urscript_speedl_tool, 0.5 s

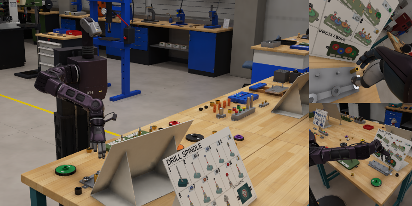R -209 690 1536, -1 100 0, 18 0 -98, 30, tips 13 18 104, 20 61 105, 5 60 105, -9 34 56, -18 33 50. Base. Camera 1671, 0 29 96, 100 -2 0

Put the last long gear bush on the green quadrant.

speedl(in_tool([-0.043, 0.080, 0.068, 0.01, 0.01, 0.26]), a=5)
rq_move(160)
set_thumb([0.000, 0.000, 0.000])
set_index([0.000, 0.000, 0.000])
set_middle([0.000, 0.000, 0.000])
set_ring([0.000, 0.000, 0.000])
set_little([0.000, 0.000, 0.000])
set_base([0.000, 0.000, 0.000])
